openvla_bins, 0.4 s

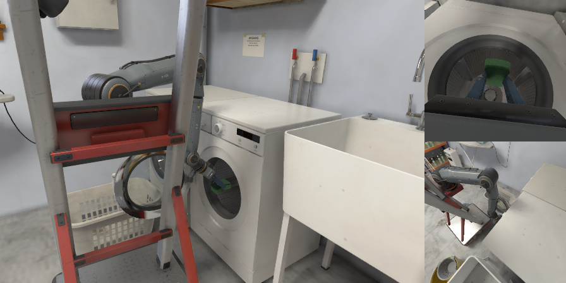R 43 228 1511, 56 57 61, -57 -28 78, 46. Camera 1167, 3 -95 -32

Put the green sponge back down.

126 123 124 132 128 122 88
